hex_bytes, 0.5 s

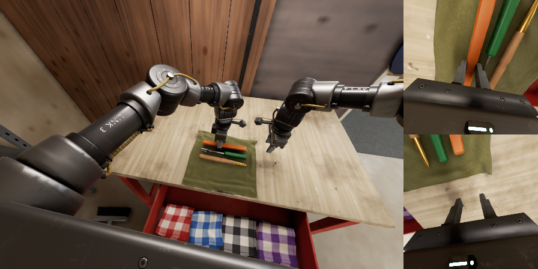R 301 558 397, 2 100 8, 18 -9 98, 40. L 88 604 442, -1 100 -5, -22 -5 -97, 21. Base. Camera 1457, 0 77 64, 100 0 0

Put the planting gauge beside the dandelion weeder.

800800800800800800A2380482C8C7800800800FF5800800800
